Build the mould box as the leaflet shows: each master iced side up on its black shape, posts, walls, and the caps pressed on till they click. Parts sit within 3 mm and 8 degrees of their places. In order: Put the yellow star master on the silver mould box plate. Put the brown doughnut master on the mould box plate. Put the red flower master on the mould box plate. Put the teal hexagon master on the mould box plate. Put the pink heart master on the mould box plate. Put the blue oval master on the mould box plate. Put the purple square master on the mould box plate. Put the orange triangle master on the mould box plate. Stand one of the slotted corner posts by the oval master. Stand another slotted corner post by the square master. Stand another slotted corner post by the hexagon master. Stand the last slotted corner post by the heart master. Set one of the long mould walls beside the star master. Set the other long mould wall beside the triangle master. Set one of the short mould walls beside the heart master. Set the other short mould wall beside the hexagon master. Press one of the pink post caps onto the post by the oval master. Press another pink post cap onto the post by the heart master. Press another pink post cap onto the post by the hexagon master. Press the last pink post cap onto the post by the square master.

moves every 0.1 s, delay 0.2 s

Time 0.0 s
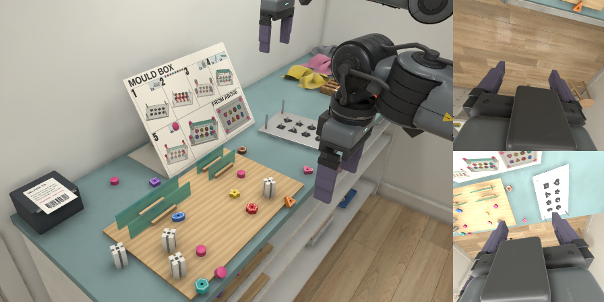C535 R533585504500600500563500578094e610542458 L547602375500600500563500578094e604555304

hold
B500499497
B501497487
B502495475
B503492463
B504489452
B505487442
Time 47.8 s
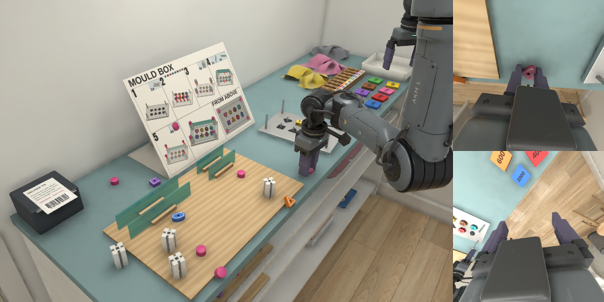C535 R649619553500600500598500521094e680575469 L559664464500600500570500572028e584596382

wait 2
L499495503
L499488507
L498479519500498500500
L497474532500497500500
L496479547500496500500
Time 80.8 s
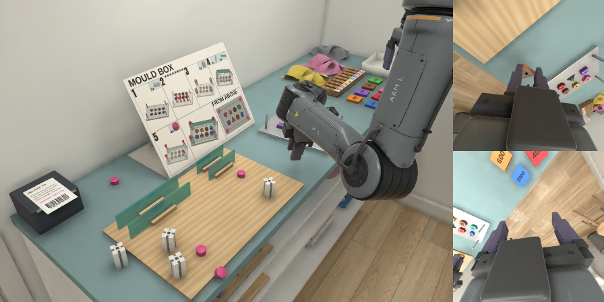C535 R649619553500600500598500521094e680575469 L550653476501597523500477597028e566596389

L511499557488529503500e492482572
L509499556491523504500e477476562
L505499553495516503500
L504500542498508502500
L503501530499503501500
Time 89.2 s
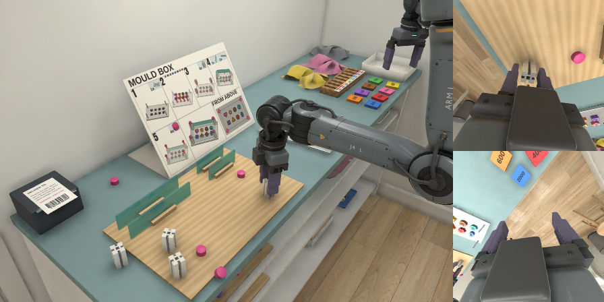C535 R649619553500600500598500521094e680575469 L527657436501600500469500595041e592594375

hold
hold
hold
hold
L501495501
L504488504500498500500
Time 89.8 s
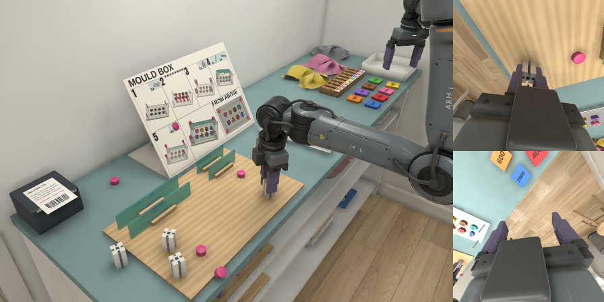C535 R649619553500600500598500521094e680575469 L527656436500600500469500595026e592594375

L512475514500494500500
L521464525500489500500
L531465535500485500500
L539472542500482500500
L543484546500480499500
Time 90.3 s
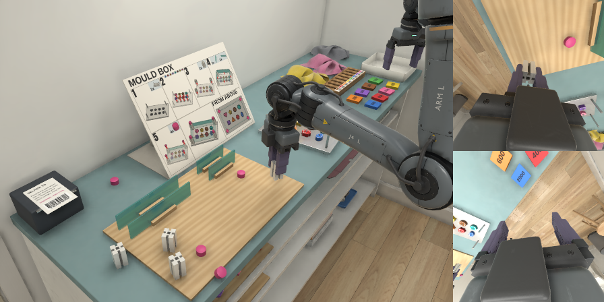C535 R649619553500600500598500521094e680575469 L536642447500600500455500589026e583594370

L544494548501479499500
L544499548501479499500
L543500548500480499500
L542500548500482499500
L541500547501485500500
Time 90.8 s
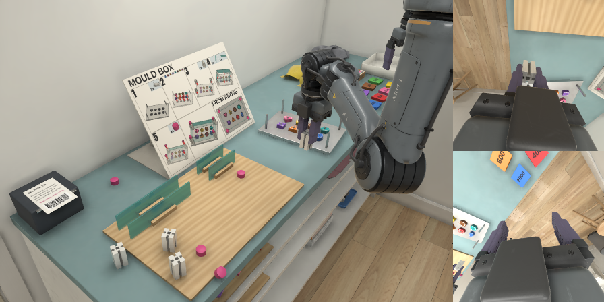C535 R649619553500600500598500521094e680575469 L560638472500600500425500566026e569596385

L537500540501491500500
L530499532
L519500520500499500500
L508501510
L502502503
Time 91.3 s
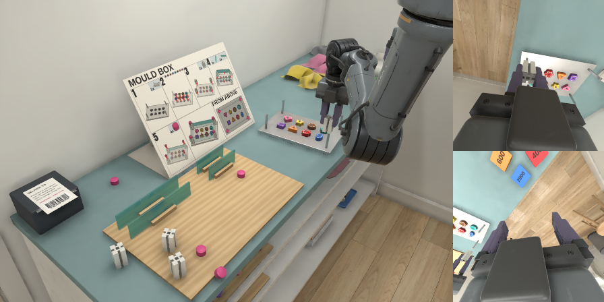C535 R649618553500600500598500521094e680575469 L578638491500600500416500554026e570595404

L501503500501500499500
L500502500
L500501500500500500500
L499501500
hold
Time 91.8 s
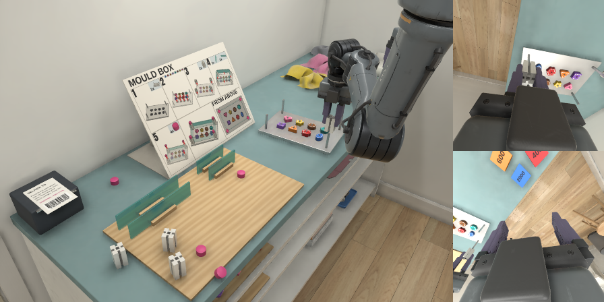C535 R649619553500600500598500521094e680575469 L579640492500600500415500553026e571595404

L500501500
hold
hold
hold
hold
L500501500
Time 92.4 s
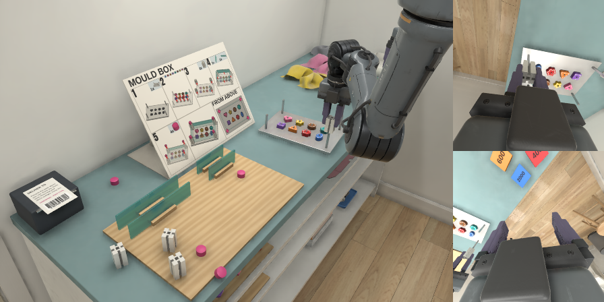C535 R649619553500600500598500521094e680575469 L579640492500600500415500553026e572595404

L500502500
L500503499
L500504500
L500504500
L500504500
L500505500
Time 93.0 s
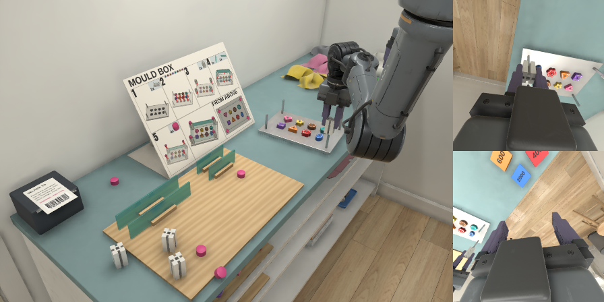C535 R649619553500600500598500521094e680575469 L579641492500600500415500553026e572595404

L500506500
hold
hold
L500501500
L500504500
L500509500
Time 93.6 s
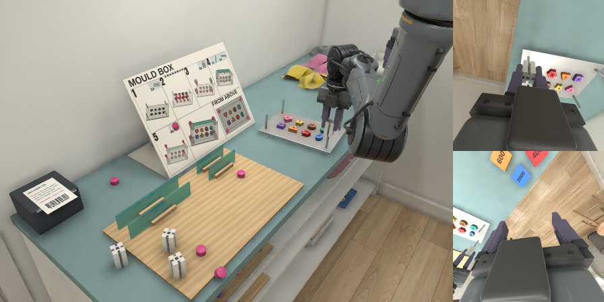C535 R649619553500600500598500521094e680575469 L579643492500600500415500553026e573595404

L500513500
L501516500
L500518500
L500517500
L500515500
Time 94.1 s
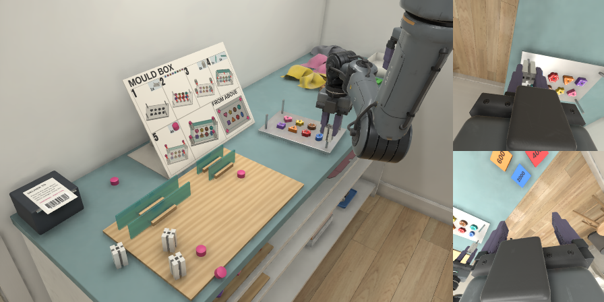C535 R649619553500600500598500521094e680575469 L579649492500600500415500553026e575595403

L500510500
L500505500
L500502500
hold
hold
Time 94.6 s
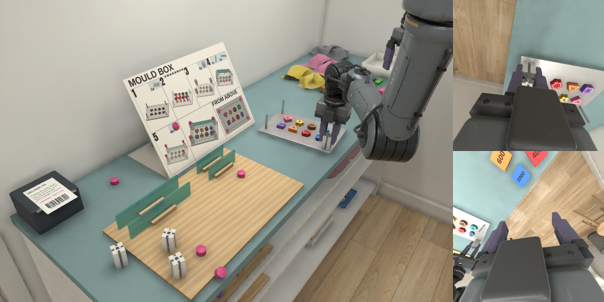C535 R649619553500600500598500521094e680575469 L579655492500600500415500553026e579595403

L500501500500500500515
L500501500500500500506
hold
hold
hold
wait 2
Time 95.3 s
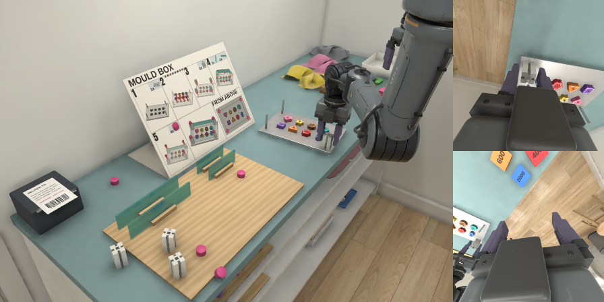C535 R649619553500600500598500521094e680575469 L579656492500600500415500553040e579595403

hold
L500495500
L500488500500500500509
L497478498
L492472493500499500500
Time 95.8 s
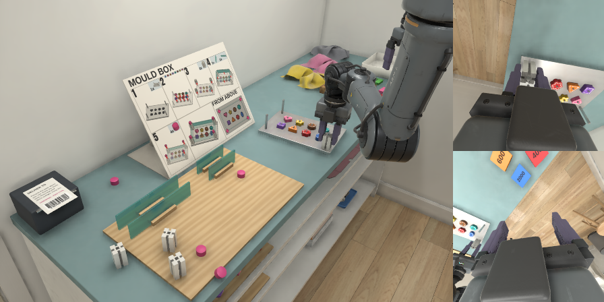C535 R649619553500600500598500521094e680575469 L579655492500600500415500553032e578596403

L480479482500498500500
L469489472500497500500
L461496463499495500500e496502465
L456499459499494500500e501501462
L454501457500495500500e503499465
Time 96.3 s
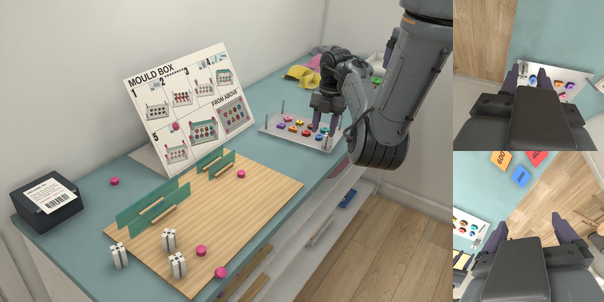C535 R649619553500600500598500521094e680575469 L568644483500600501413500550041e571596392

L454501458500495500500
L454501458500494500500
L454501458500494500500
L454500458499495501500
L454500458499495501500
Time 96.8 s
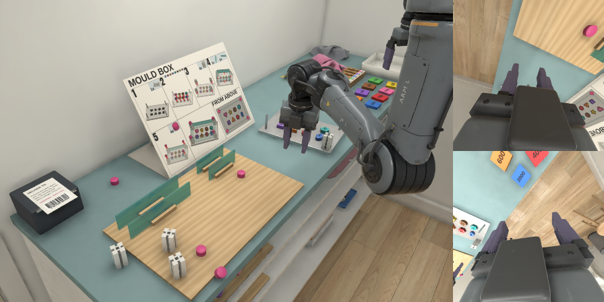C535 R649619553500600500598500521094e680575469 L543644459501600501409500540041e576595376

L454501458500495500500
L454501457500495500500
L454500458499494501500
L453500459499494501500
L453501458500495500500
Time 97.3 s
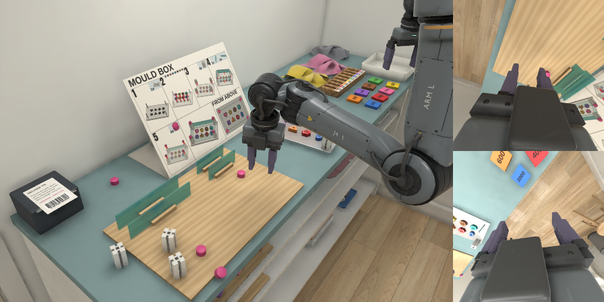C535 R649619553500600500598500521094e680575469 L517644435501600501405500531041e581595376

L454501458500495500500
L454500459499494501500
L453500459499495501500
L453500458500496500500
L454500459500496500500
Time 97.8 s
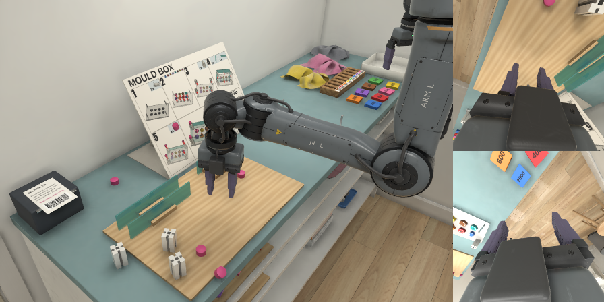C535 R649619553500600500598500521094e680575469 L491644412500600500402500521041e573596384

L459500464
L466500470499499501500
L479501482
L489501491
L496501497
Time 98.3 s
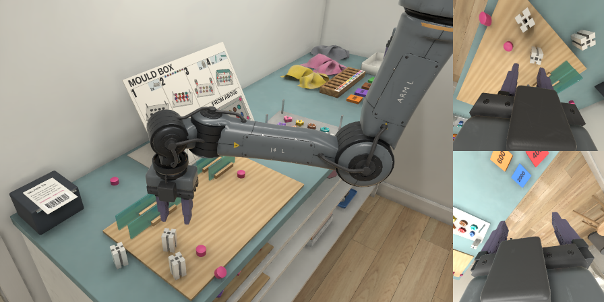C535 R649619553500600500598500521094e680575469 L469644392500600500401500516041e557594387

hold
hold
L499502499
L498505498
L498513498
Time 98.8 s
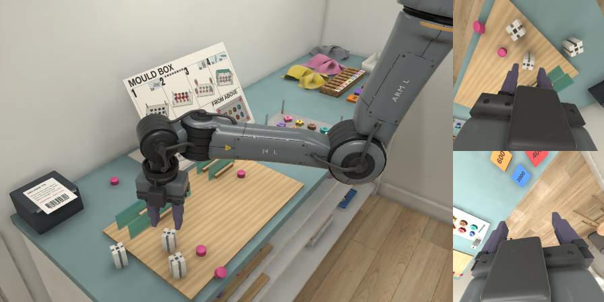C535 R649619553500600500598500521094e680575469 L468644391500600500401500516041e556594387

L499520499
L501523500
L501522500
L500515501
L500508500500500500460
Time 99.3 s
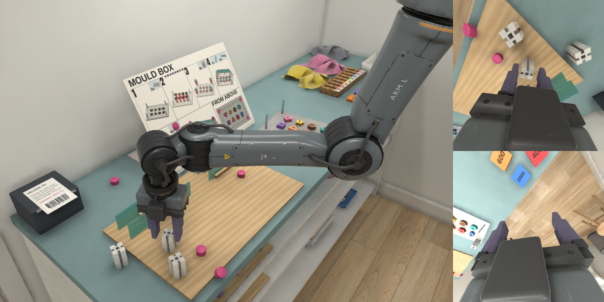C535 R649619553500600500598500521094e680575469 L467655390500600500401500516041e556594391

hold
hold
hold
hold
hold
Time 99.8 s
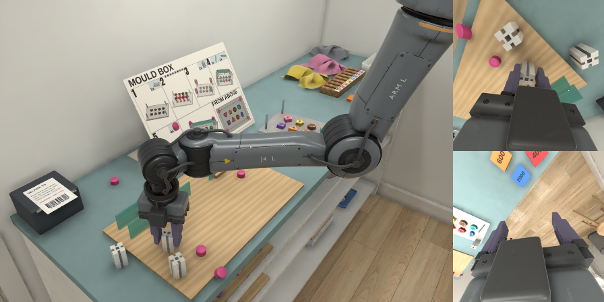C535 R649619553500600500598500521094e680575469 L467657390500600500401500516026e556594392

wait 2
L500496502
L502489505
L508475516500501500500
L515464529500503500500
L521465542500504500500
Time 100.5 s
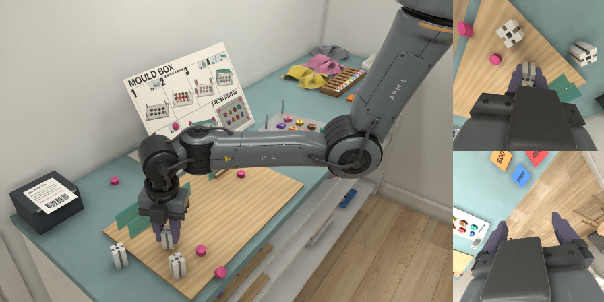C535 R649619553500600500598500521094e680575469 L468653392500600500401500516026e558594390

L526472552500505499500
L528484557501506499500e510502499
L528495557501506499500e510502505
L529499557500506499500
L528499557500505500500
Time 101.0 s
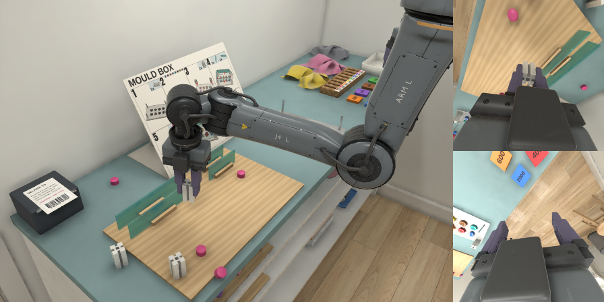C535 R649619553500600500598500521094e680575469 L481639418499600500403500525026e563595386

L528500557501505500500
L528500558501506500500
L528500557500506499500
L528500557500506499500
L528500557501506500500
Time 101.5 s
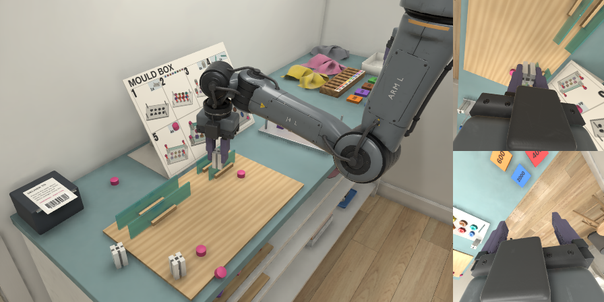C535 R649619553500600500598500521094e680575469 L495639446499600500406500534026e563595390

L528500557501505500500
L528500557501505500500
L528499557501506500500
L528499556500506500500
L528499556500505500500
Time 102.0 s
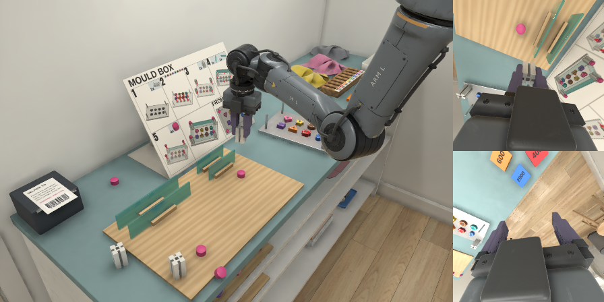C535 R649619553500600500598500521094e680575469 L513639481500600500411500545026e560592409

L528499557501505500500
L527500555501504500500
L524500548
L519499538501501500500
L511500523
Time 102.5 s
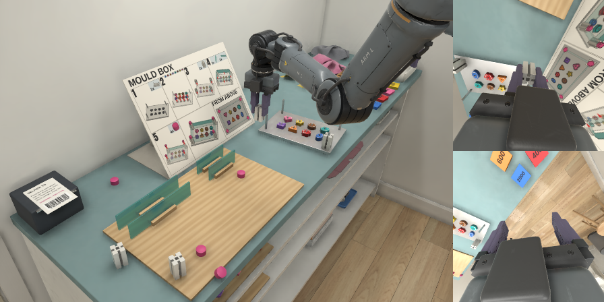C535 R649619553500600500598500521094e680575469 L528639512500600499415500553026e562584432

L505502510
L501503502
L500502500
L500502500
hold
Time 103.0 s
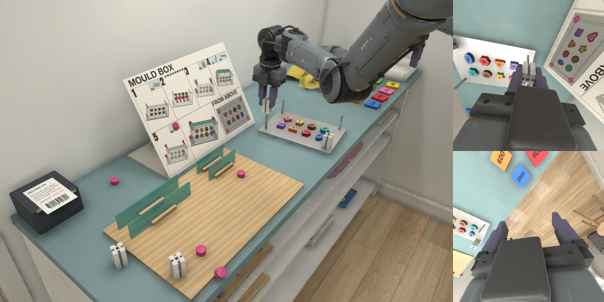C535 R649619553500600500598500521094e680575469 L533639520500600500415500553026e564581437

L500501500
hold
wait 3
L500501500
hold
L501502500
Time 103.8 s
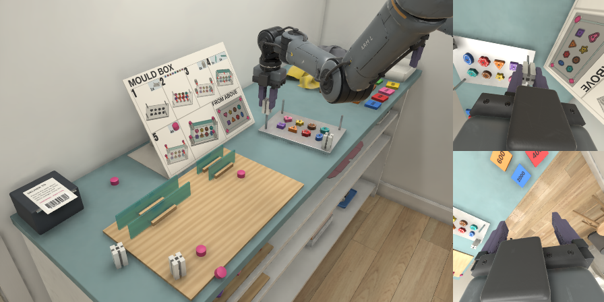C535 R649619553500600500598500521094e680575469 L533640520500600500415500553026e564581437

L501503500
L500504500
L500504500
L500504500
L500504500
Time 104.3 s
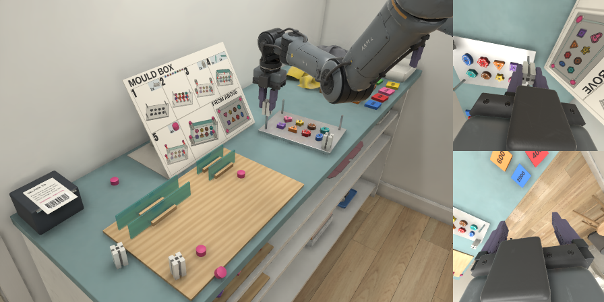C535 R649619553500600500598500521094e680575469 L533641520500600500415500553026e565581437

L500505500
hold
hold
L500500500
hold
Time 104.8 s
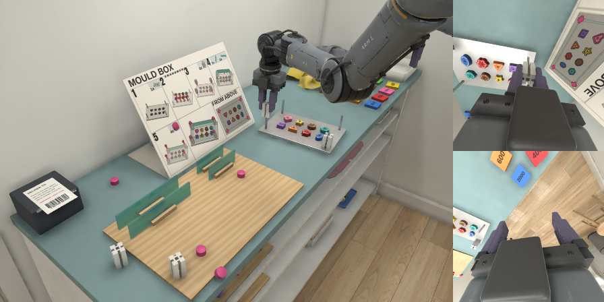C535 R649619553500600500598500521094e680575469 L533643520500600500415500553026e565581438

L500501500
L500502500
L500505500
L500511500
L500515500
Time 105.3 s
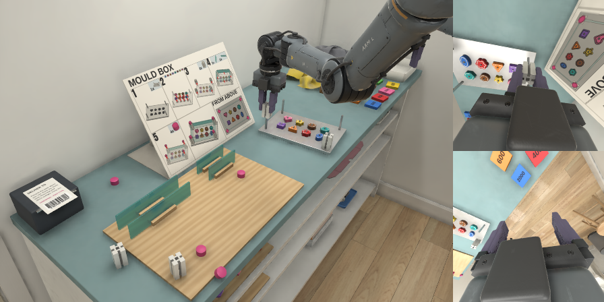C535 R649619553500600500598500521094e680575469 L533644520500600500415500553026e565580438

L500517500
L500518500
L500517500
L500512500
L500507500
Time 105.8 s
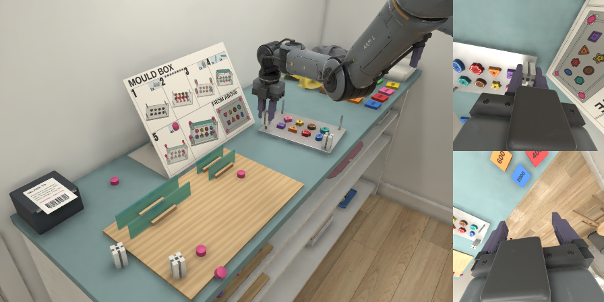C535 R649619553500600500598500521094e680575469 L533653520500600500415500553026e566579440

hold
L500501500
hold
hold
L500500500500500499514
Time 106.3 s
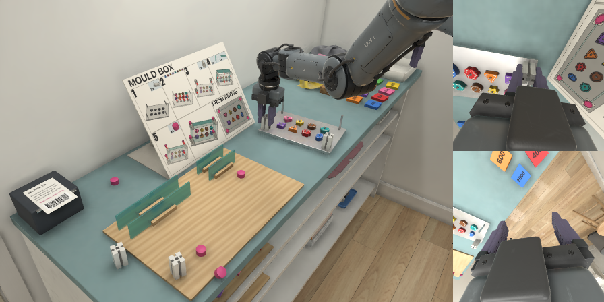C535 R649619553500600500598500521094e680575469 L533656520500600500416500553026e567579441

L500500500500500499506
hold
hold
hold
hold
hold
